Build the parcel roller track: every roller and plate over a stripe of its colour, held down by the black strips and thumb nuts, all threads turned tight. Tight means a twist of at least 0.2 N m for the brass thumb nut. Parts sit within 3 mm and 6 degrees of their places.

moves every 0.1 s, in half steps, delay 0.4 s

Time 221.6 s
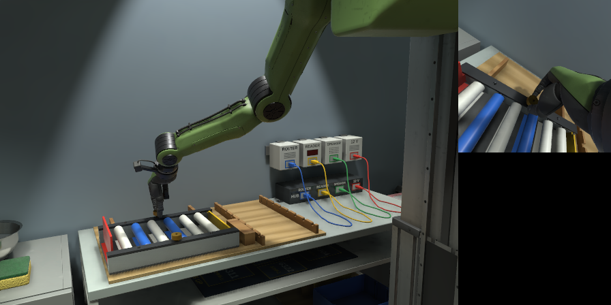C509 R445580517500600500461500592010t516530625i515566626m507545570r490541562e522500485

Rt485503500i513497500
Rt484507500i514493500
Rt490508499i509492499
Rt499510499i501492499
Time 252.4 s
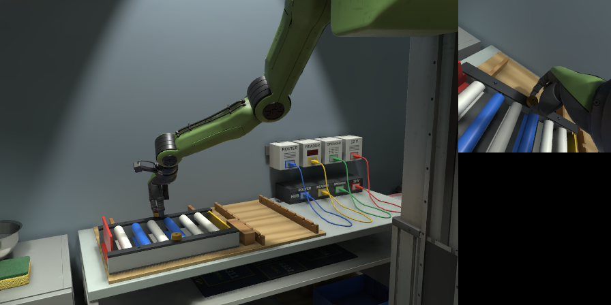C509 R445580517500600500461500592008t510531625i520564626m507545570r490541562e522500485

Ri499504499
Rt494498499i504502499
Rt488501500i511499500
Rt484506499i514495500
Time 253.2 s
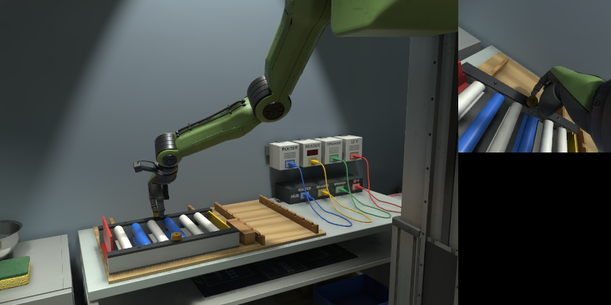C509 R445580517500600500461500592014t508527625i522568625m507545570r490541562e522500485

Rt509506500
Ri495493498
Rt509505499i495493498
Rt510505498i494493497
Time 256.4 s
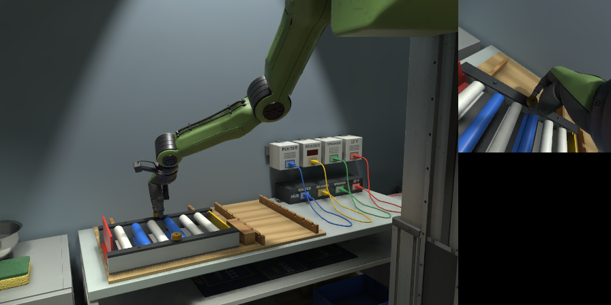C509 R445580517500600500461500592009t514531625i517565625m507545570r490541562e522500485

Rt493498500i506502500
Rt487502500i512498500
Rt485507500i515494500
Rt489508500i510493500
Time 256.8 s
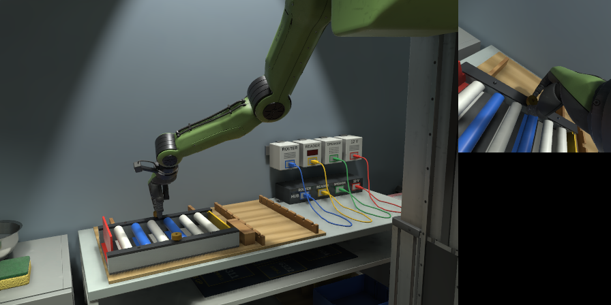C509 R445580517500600500461500592013t517528624i515568625m507545570r490541562e522500485

Rt498509500i503492499
Rt505510499i496490498
Rt508510499i494489498
Rt508506499i495493498
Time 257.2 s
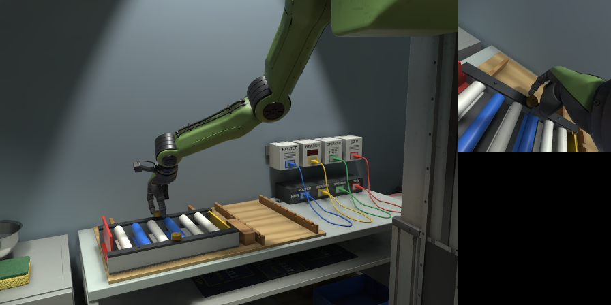C509 R445580517500600500461500592010t502530625i529566626m507545570r490541562e522500485

Rt508505499
Rt509505499i495494497
Rt510505498i494494497
Rt511506498i494494497
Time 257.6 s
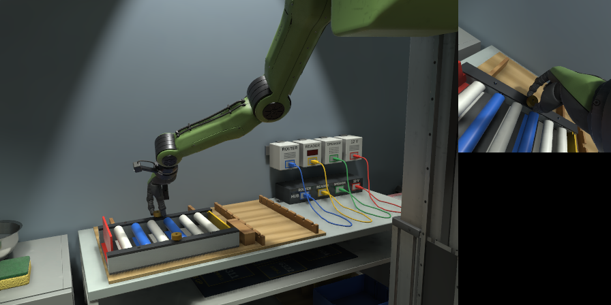C509 R445580517500600500461500592000t502537624i528560626m507545570r490541562e522500485

Rt511507497i494493497
Rt511509497i494492497
Rt510510497i495491498
Rt508511497
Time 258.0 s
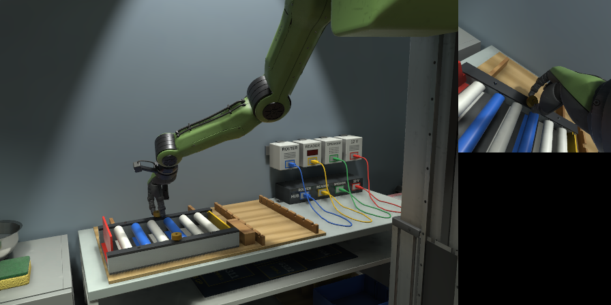C509 R445580517500600500461500592005t506533624i524562625m507545570r490541562e522500485

Rt504500500i498501500
Rt503497500i499504500
Rt501496500i499505500
Rt496498500i503503500
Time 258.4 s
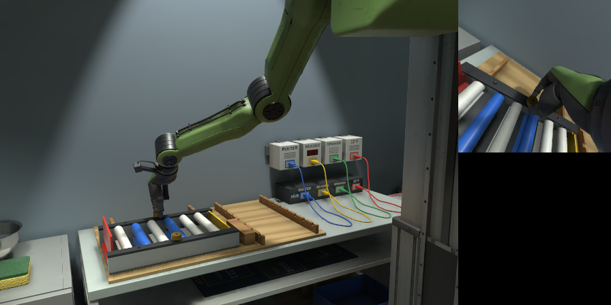C509 R445580517500600500461500592010t514530625i516565626m507545570r490541562e522500485

Rt489501500i510500500
Rt484505500i514495500
Rt486507499i513493499
Rt494508499i506492499
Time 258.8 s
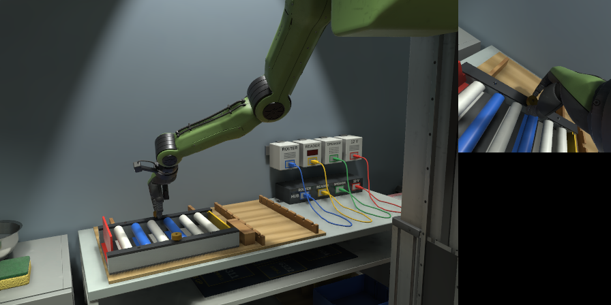C509 R445580517500600500461500592015t517527625i515569626m507545570r490541562e522500485

Rt503510499i499491498
Rt508511499i494490498
Rt509507500
hold
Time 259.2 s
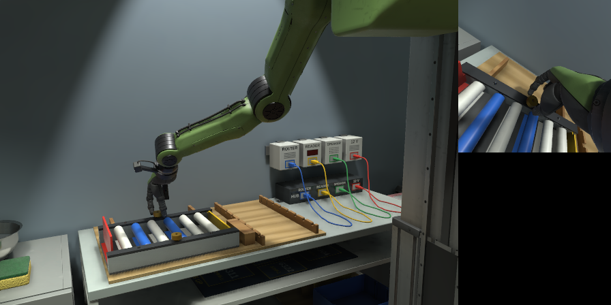C509 R445580517500600500461500592006t500533624i531563625m507545570r490541562e522500485

Rt509506499i495493498
Rt510506498i495494497
Rt511506498i493494497
Rt511507498i493493497
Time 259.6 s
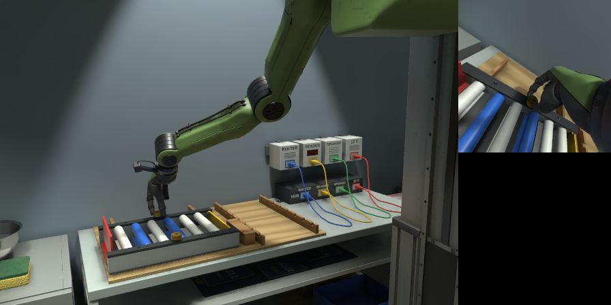C509 R445580517500600500461500592001t503536624i528560625m507545570r490541562e522500485

Rt512508497i494492497
Rt512509497i495491497
Rt510511497i497490498
Rt505501500i497500500
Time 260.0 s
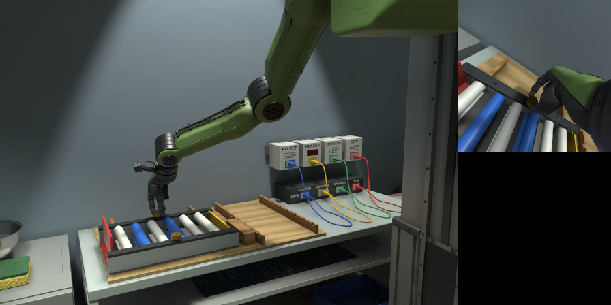C509 R445580517500600500461500592006t506533624i523563625m507545570r490541562e522500485

Rt503498500i498503500
Rt503496500i499504500
Rt500497499i501503499
Rt492500500i507501500
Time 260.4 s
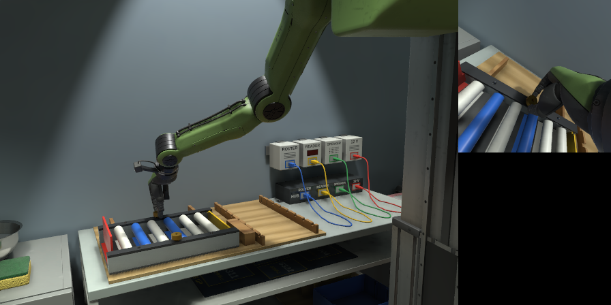C509 R445580517500600500461500592010t515530625i516565626m507545570r490541562e522500485

Rt486504500i513497500
Rt484507500i514494500
Rt490508500i509492500
Rt499509499i501492499
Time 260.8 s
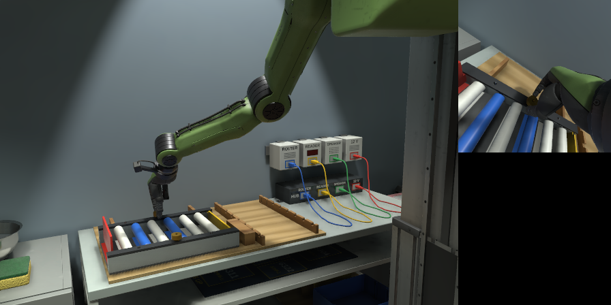C509 R445580517500600500461500592015t516527624i516569625m507545570r490541562e522500485

Rt507511499i496490498
Rt509510498i494490497
Rt509506499i495492498
Rt509505499i495493498
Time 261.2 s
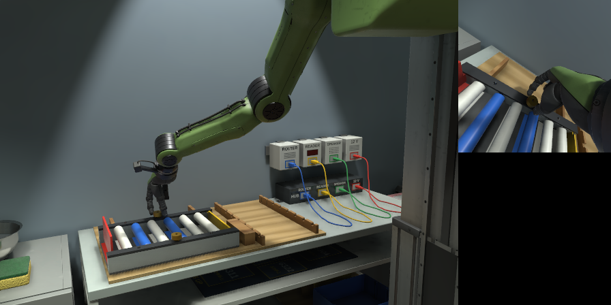C509 R445580517500600500461500592006t499533625i531562625m507545570r490541562e522500485

Rt510505499i495493497
Rt510506498i494493497
Rt511507498i494492497
Rt511508497i494492497
